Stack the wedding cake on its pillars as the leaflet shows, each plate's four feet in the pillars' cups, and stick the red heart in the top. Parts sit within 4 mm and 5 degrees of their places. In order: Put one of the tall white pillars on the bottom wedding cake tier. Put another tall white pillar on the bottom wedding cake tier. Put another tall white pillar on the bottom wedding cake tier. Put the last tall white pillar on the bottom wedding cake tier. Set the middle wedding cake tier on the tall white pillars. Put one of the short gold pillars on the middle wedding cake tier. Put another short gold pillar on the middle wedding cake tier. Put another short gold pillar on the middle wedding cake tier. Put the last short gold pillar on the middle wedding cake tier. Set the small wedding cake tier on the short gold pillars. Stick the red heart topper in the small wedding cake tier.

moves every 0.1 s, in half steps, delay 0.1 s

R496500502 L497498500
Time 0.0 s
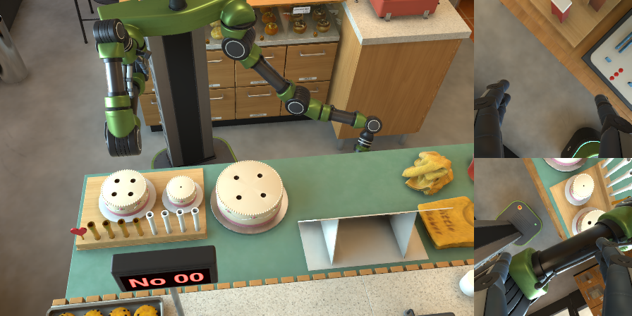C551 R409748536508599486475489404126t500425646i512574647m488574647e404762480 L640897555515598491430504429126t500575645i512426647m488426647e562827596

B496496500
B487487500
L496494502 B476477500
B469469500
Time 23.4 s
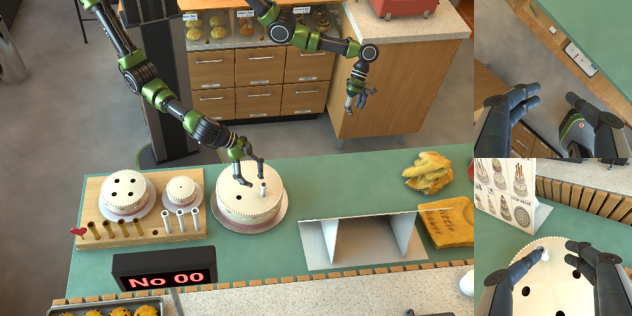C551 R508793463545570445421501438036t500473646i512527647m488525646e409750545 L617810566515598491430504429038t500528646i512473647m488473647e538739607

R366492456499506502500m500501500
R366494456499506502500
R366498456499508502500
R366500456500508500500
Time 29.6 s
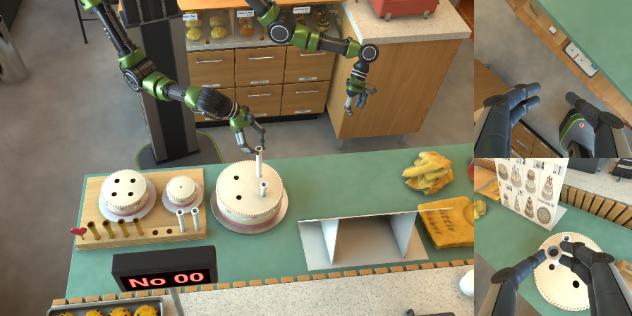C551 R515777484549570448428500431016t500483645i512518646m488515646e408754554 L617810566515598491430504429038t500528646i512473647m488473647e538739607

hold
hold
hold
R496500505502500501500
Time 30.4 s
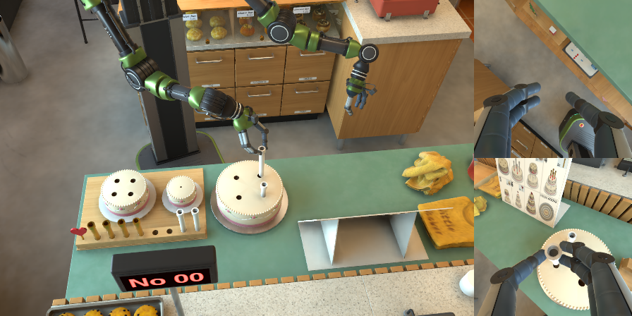C551 R517780486548572450428500431017t500483645i512518646m488515646e409754554 L617810566515598491430504429038t500528646i512473647m488473647e538739607

R496534505
R496552502
R497568500
R496582502
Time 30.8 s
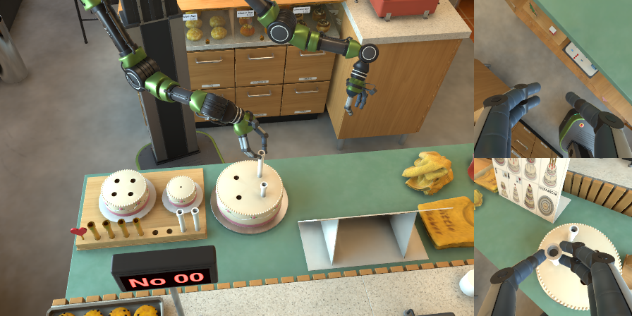C551 R516787487547574452428500431017t500483645i512518646m488515646e409754554 L617810566515598491430504429038t500528646i512473647m488473647e538739607

R496582502
R496568502
R496546502
R497524500
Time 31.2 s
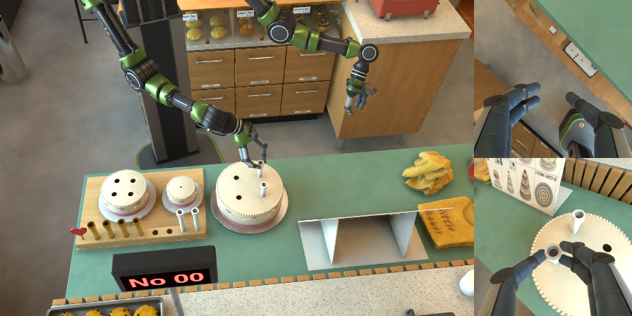C551 R516801487547574452428500431017t500483645i512518646m488515646e409754555 L617810565515598491430504429038t500528646i512473647m488473647e538739607

hold
hold
hold
R498498503t500504499i500495498m500498499
R498496503t500501500i500498500m500499500
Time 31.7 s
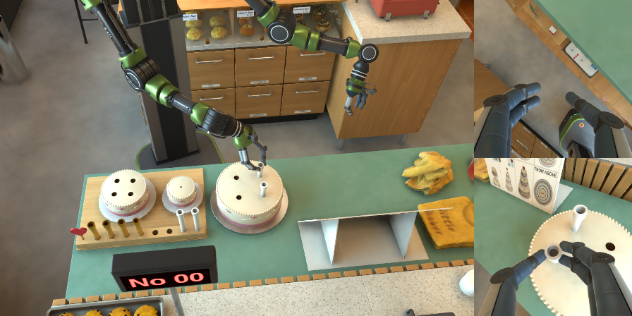C551 R516803487547574452428500431017t500483645i512518646m488515646e409754555 L617810566515598491430504429038t500528646i512473647m488473647e538739607

R498488503t500499500i500501500m500501500
R493474502t500498500i500502500m500502500
R482454497t500497500i500503500m500504500
R468440489498502499500t500496500i500504500m500505500
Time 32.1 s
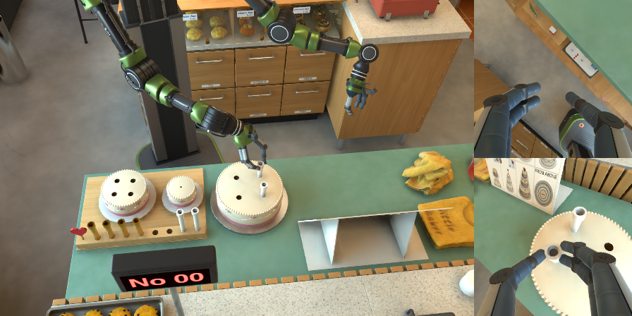C551 R516799487547574452428500431021t500480645i512520646m488517646e408755555 L617810565515598491430504429038t500528646i512473647m488473647e539739607

R439446468498504499500t500492500i500507500m500510500
R415460447498508499500
R395478430498510499500t500495500
R391486425498510499500
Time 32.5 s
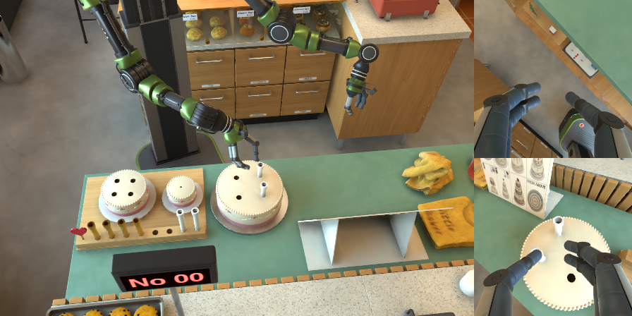C551 R506792481546573450426500433035t500473645i512526647m488525646e404757555 L617810566515598491430504429038t500528646i512473647m488473647e538739607

R387492425497512500500
R389494424497512498500
R388498426497512498500
R389498424497512498500
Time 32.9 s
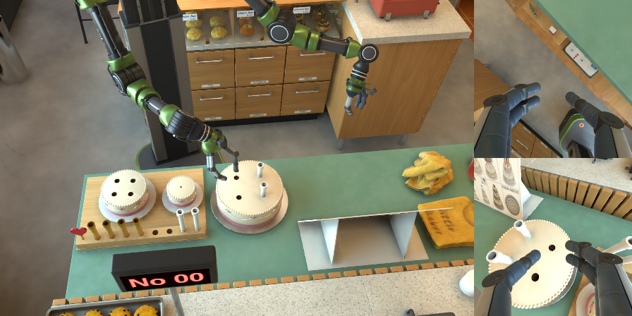C551 R487791468543572446422500438038t500472646i512527647m488527646e396759554 L617810565515598491430504429038t500528646i512473647m488473647e539739607

R388502423496512499500
R388504423496512499500
R389506424498512499500
R391508425498512499500
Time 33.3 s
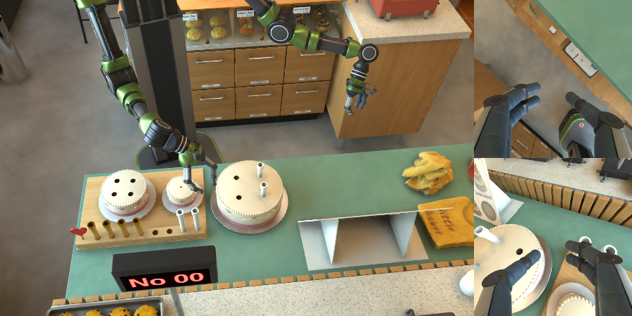C551 R466792453540571441417500444038t500472646i512527647m488527646e388760552 L617810566515598491430504429038t500528646i512473647m488473647e539739607

R399512431498510499500
R410516439498508499500
R433516456498506499500
R457516471
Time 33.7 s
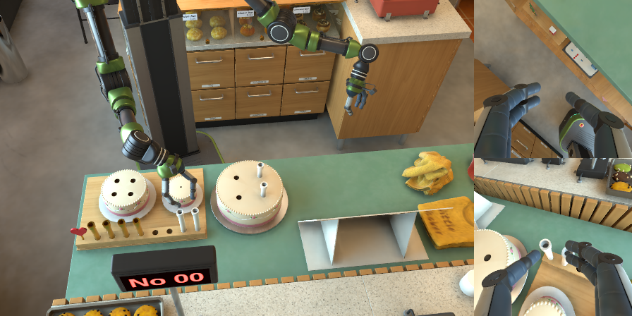C551 R451794442538570439415500448038t500472646i512527647m488527646e385759549 L617810566515598491430504429038t500528646i512473647m488473647e539739607

R476510485
R489504495
hold
hold
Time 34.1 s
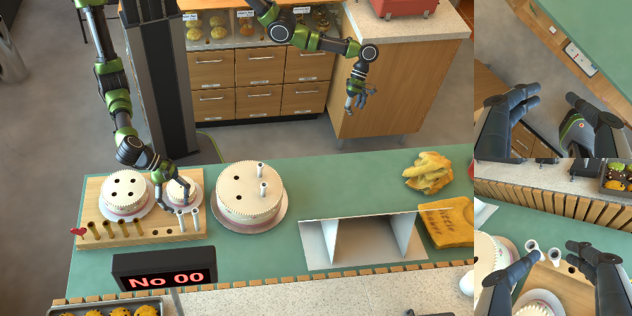C551 R448796440537570439414500449038t500472646i512527647m488527646e383759547 L617810566515598491430504429038t500528646i512473647m488473647e539739607

R497506500
R498516499
R501530496499500502500
R500538493
R501538496
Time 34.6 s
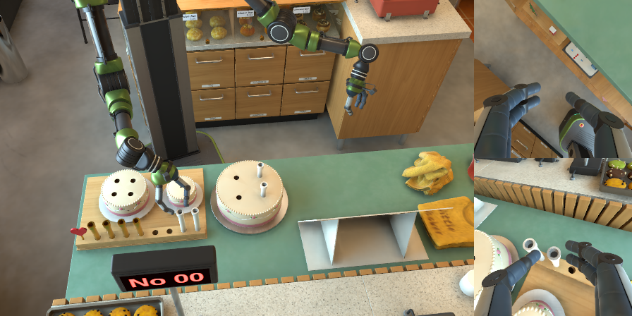C551 R448798439537570438414500449038t500472646i512527647m488527646e384759546 L617810566515598491430504429038t500528646i512473647m488473647e539739607

R498530499
hold
hold
hold
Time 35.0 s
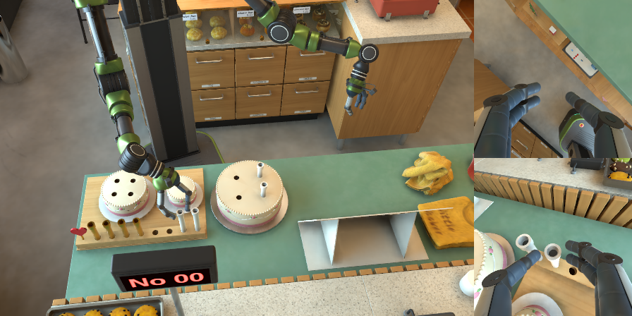C551 R448804438536570438414499449038t500472646i512527647m488527646e384758546 L617810565515598491430504429038t500528646i512473647m488473647e539739607

R497500500
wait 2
Rt500505500i500495500m500495500
hold
Rt500505500i500495500
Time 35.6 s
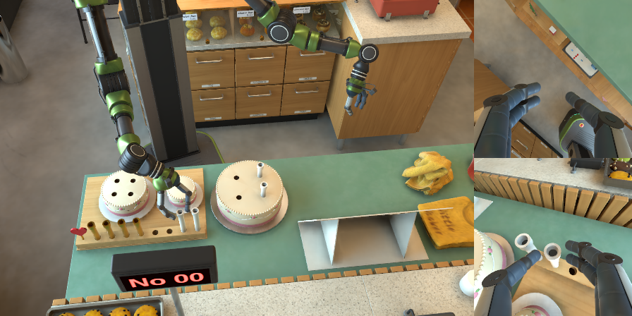C551 R448804438536570438414499449036t500473646i512526647m488526646e384758545 L617810566515598491430504429038t500528646i512473647m488473647e539739607

Rt500505500i500495500m500495500
Rt500505500i500495500m500495500
Rt500505500i500495500
Rt500505500i500495500m500495500
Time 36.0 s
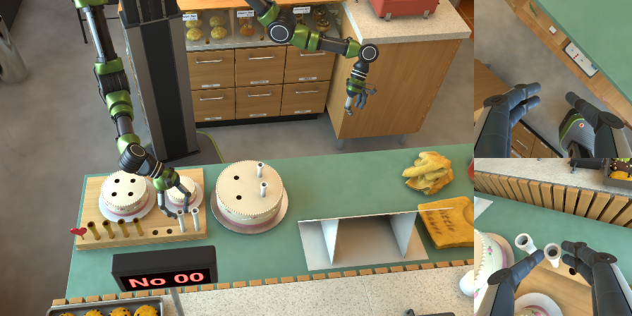C551 R448804438536570438414499449023t500480646i512520647m488520646e384758545 L617810566515598491430504429038t500528646i512473647m488473647e539739607

Rt500501500i500499500m500495500
R498494503t500499500m500495500
R496484502t500502499i500498499m500499500
R497464500t500507498i500496499m500499499
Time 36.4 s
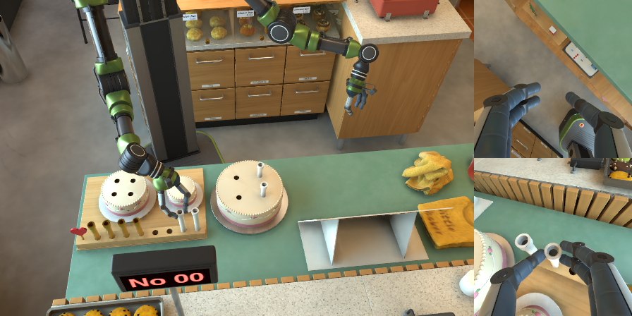C551 R448804438536570438414499449020t500481646i512519647m488516647e384758545 L617810566515598491430504429038t500528646i512473647m488473647e539739607

R497438500t500509497i500494498m500497498
R498412503t500507498i500495499
R497392508i500494498
R497394528t500506498i500493498m500496499
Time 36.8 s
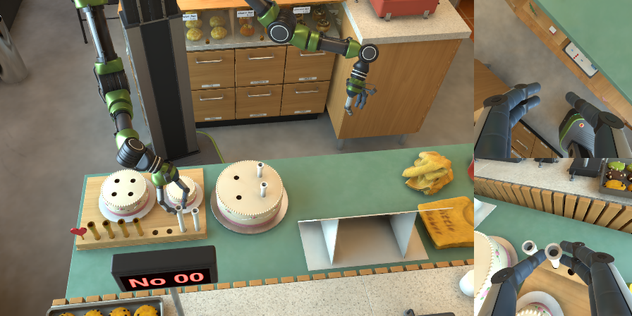C551 R448795438536570438414499449017t500483645i512519647m488516646e384758546 L617810565515598491430504429038t500528646i512473647m488473647e539739607

R498412563
R513434587500498500500t500507498m500495499
R544448589t500508497i500492497m500495498
R576460568500496497500t500509497m500494498
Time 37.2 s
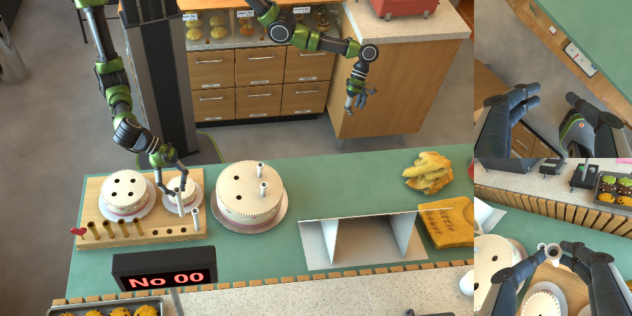C551 R449780447536570438414499449017t500483645i512518647m488516646e383761551 L617810565515598491430504429038t500528646i512473647m488473647e539739607

R603472543
R616482521501496498500
R625490509500496500500
R625496509500496500500
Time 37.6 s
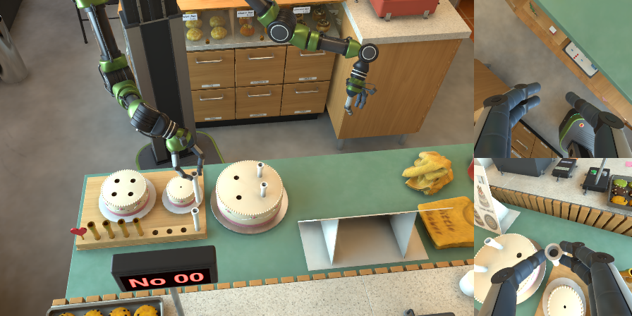C551 R467774456538570439415500447016t500483645i512518646m488515646e391759551 L617810566515598491430504429038t500528646i512473647m488473647e539739607

R624500516500496500500
R614506524
R599512530501496498500
R576516528
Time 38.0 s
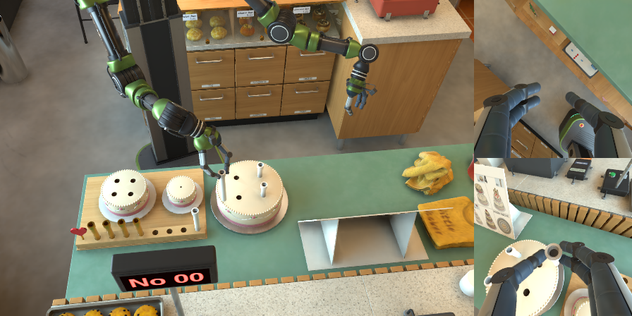C551 R486775457539570440416499445016t500483645i512518646m488515646e398756548 L617810565515598491430504429038t500528646i512473647m488473647e539739607

R548520523
R525516513
R509510509498500499500
hold
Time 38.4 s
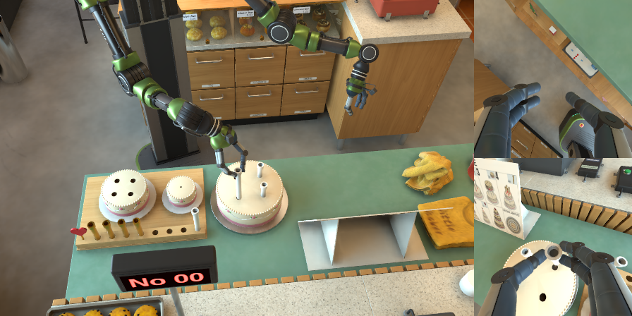C551 R497778461540570441417500444016t500483645i512518646m488515646e403754548 L617810566515598491430504429038t500528646i512473647m488473647e538739607

hold
hold
R498500503503500502500
R496506505506500505500
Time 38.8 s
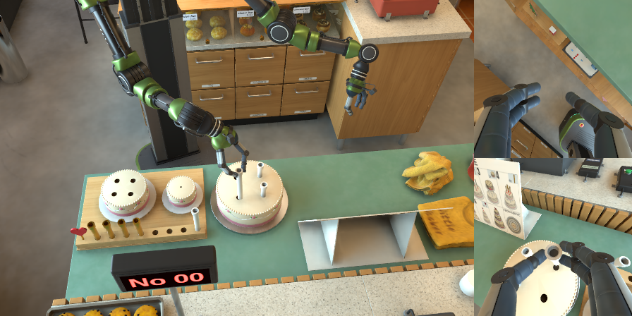C551 R497778462540570440417500445016t500483645i512518646m488515646e403754549 L617810566515598491430504429038t500528646i512473647m488473647e539739607

R496512505508500506500
R496520505506500505500
R496526505506500502500
R498534503
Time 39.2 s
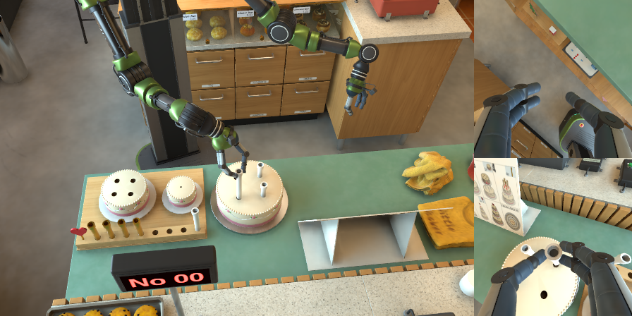C551 R497781462538573443417500445016t500483645i512518646m488515646e404754548 L617810566515598491430504429038t500528646i512473647m488473647e539739607

R496552502
R496570502
R496582502
R496582502
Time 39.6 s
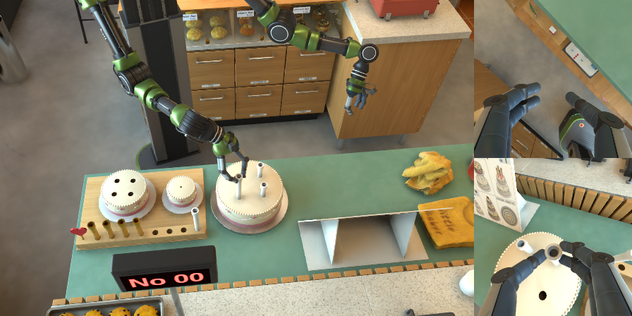C551 R497791463537574444417500445016t500483645i512518646m488515646e403754548 L617810566515598491430504429038t500528646i512473647m488473647e539739607

R496568502
R496546502
R497524500
hold
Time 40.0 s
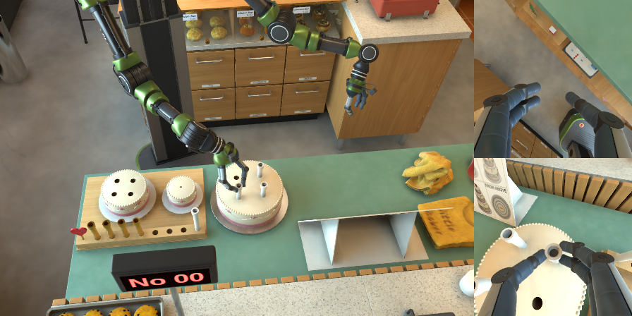C551 R497802463537574444417500445016t500483645i512518646m488515646e403754548 L617810565515598491430504429038t500528646i512473647m488473647e539739607

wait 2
Rt500506498i500494498m500496498
R496496502t500502499i500498499m500499499
R496488502t500499500i500501500m500501500
R495478504t500498500i500502500m500502500
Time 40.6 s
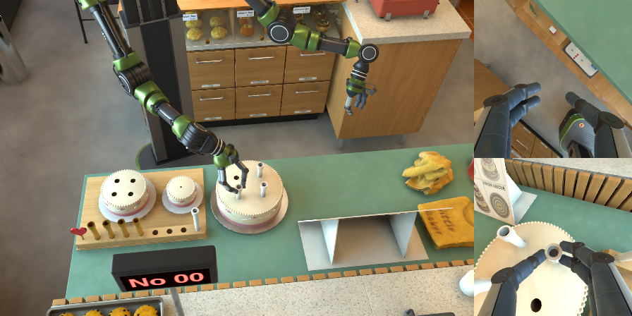C551 R497803463537574444417500445018t500483645i512519646m488516646e403754548 L617810566515598491430504429038t500528646i512473647m488473647e539739607

R490456503t500497500i500503500m500503500
R478438499497502500500t500496500i500504500m500505500
R450440481497508500500t500491500i500508500m500509500
R422456461496514499500i500505500
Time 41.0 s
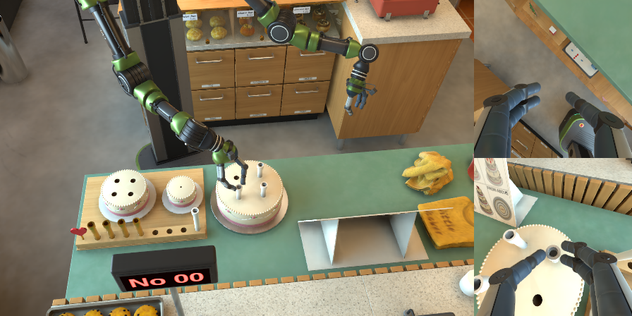C551 R496797463537574444417500445023t500480645i512522647m488519646e402755549 L617810565515598491430504429038t500528646i512473647m488473647e539739607

R403474444495520496500
R394488438495522496500i500501500m500503501
R393496437495524496500
R394506438494522498500
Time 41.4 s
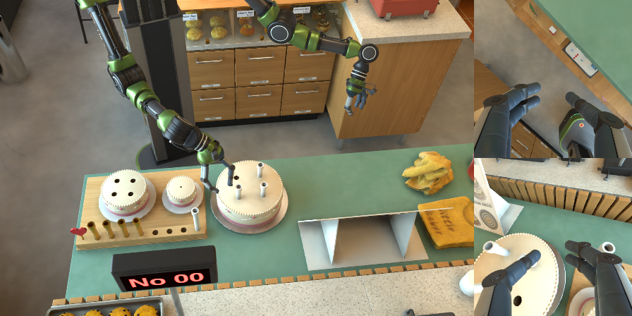C551 R481791454532572439412500453037t500472645i512526647m488526646e396757550 L617810566515598491430504429038t500528646i512473647m488473647e539739607

R404512442494520498500
R418518450496516499500
R440520466
R463520480498506499500
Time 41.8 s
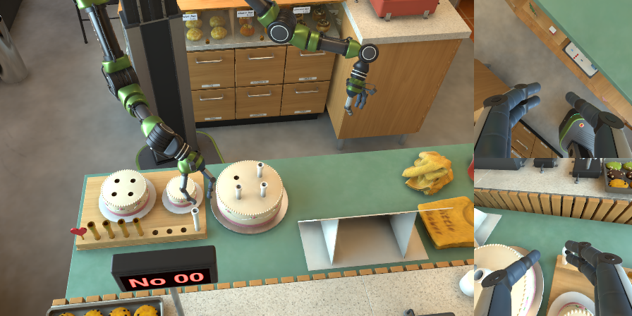C551 R465793444526570433407500464038t500472645i512527647m488527647e391759550 L617810566515598491430504429038t500528646i512473647m488473647e539739607

R481514491
hold
hold
hold
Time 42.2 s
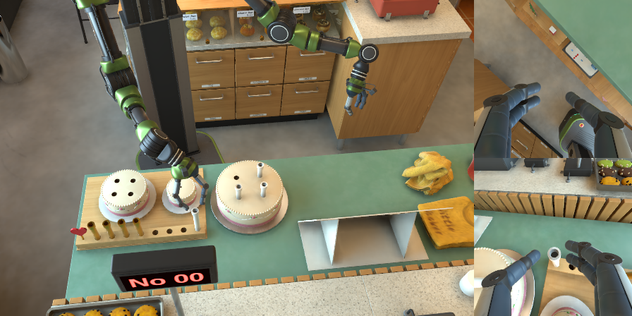C551 R460796441524569432406500466038t500472645i512527647m488527647e389759550 L617810566515598491430504429038t500528646i512473647m488473647e539739607

R497506500
R498514496
R499528494
R500538493499500502500
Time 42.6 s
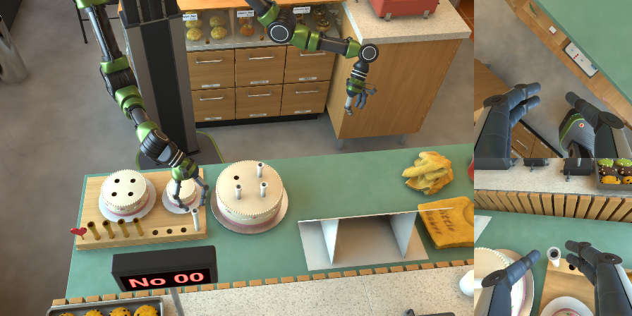C551 R460797441524569432406500467038t500472645i512527647m488527647e389759549 L617810566515598491430504429038t500528646i512473647m488473647e539739607

R499538494
R498530499
R497516500
hold
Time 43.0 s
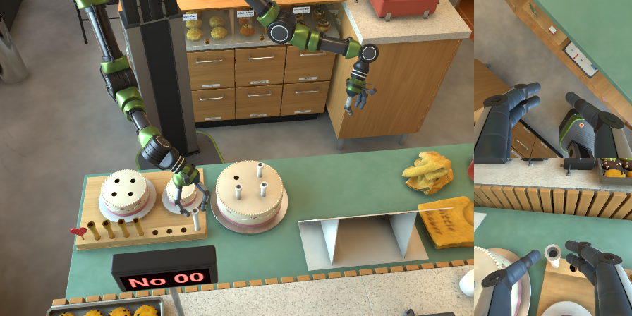C551 R461804440524569432406499467038t500472645i512527647m488527647e390758548 L617810565515598491430504429038t500528646i512473647m488473647e539739607

hold
hold
Rt500505500i500495500m500494500
hold
Rt500505500i500495500m500494500
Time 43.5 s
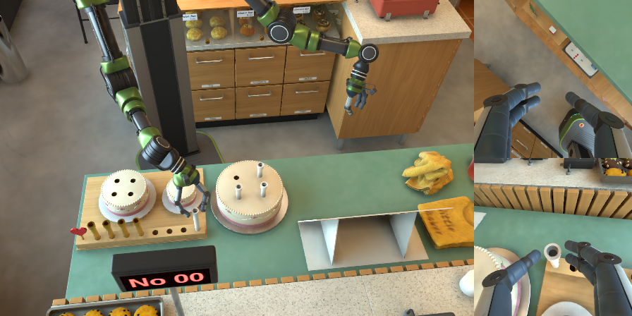C551 R461804440524569432406499467034t500474645i512525647m488525647e390758548 L617810566515598491430504429038t500528646i512473647m488473647e539739607

Rt500505500i500495500m500494500
Rt500505500i500495500m500494500
Rt500505500i500495500m500494500
Rt500505500i500495500m500494500
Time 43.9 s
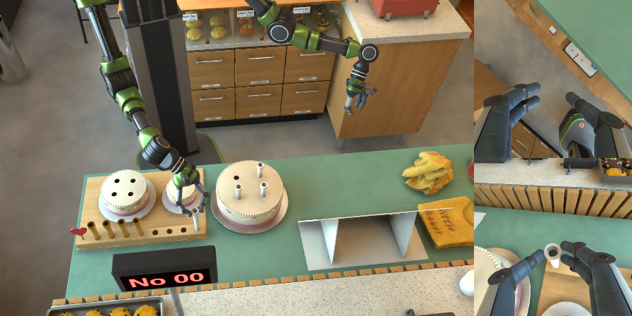C551 R461804440524569432406499467021t500480645i512519647m488518647e390758548 L617810566515598491430504429038t500528646i512473647m488473647e539739607

Rt500499500i500499500m500494500
R497494500t500501499i500498499m500498499
R497484500t500505498i500496498m500496498
R497460500t500510497i500494498m500496498
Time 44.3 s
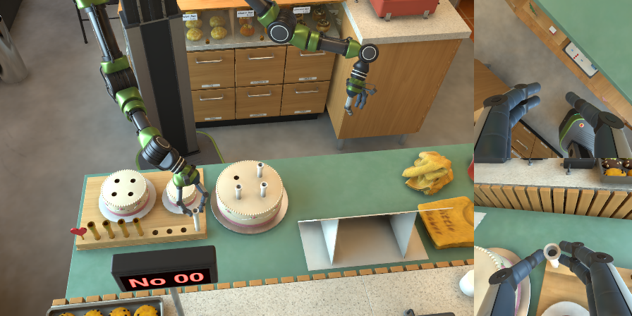C551 R461804440524569432406499467019t500480646i512517647m488514647e390758548 L617810566515598491430504429038t500528646i512473647m488473647e539739607

R497432500t500508498i500496499
R498406503
R501386506500498500500t500506498i500495498m500495498
R515386523500494500500
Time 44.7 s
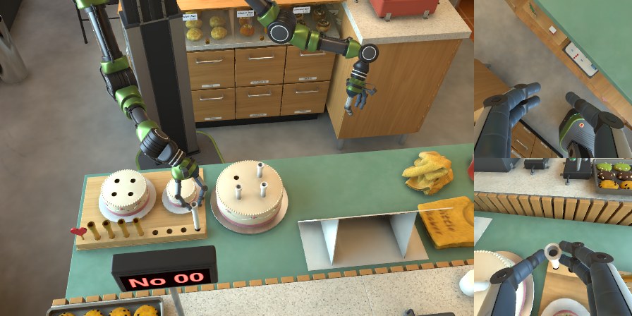C551 R461792440524569432406499466017t500482645i512517647m488515647e390758548 L617810566515598491430504429038t500528646i512473647m488473647e539739607

R535402550500488500500
R555428577501482498500
R569452592501478498500t500507498i500494499m500494498
R574470601500476500500t500508497i500493498
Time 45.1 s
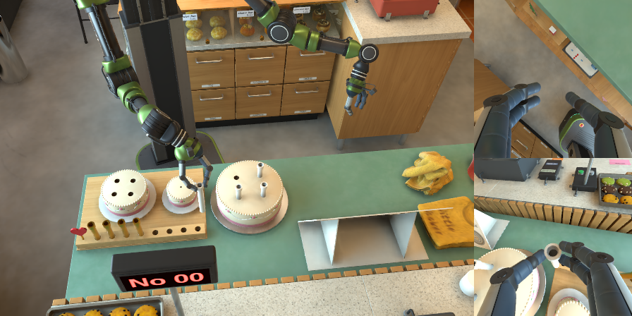C551 R469776451530569435409500458017t500482645i512517646m488514647e392759551 L617810566515598491430504429038t500528646i512473647m488473647e539739607

R578482604500476500500
R578492604500476500500
R578500604501476498500
R574506601501478498500
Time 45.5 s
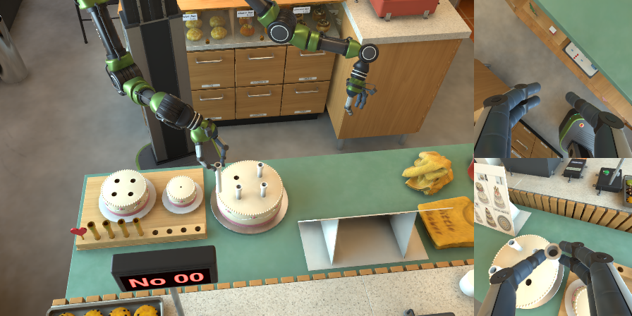C551 R482774466538569439415499447016t500483645i512517647m488514647e393760555 L617810566515598491430504429038t500528646i512473647m488473647e539739607

R567514591501480498500
R553518573501486498500
R535520550500490500500
R518516530
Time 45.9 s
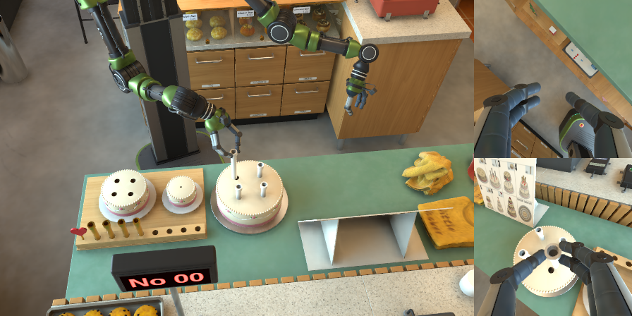C551 R494777482544570444421500438016t500483645i512517647m488514647e395761560 L617810566515598491430504429038t500528646i512473647m488473647e539739607

R505510514
hold
hold
hold
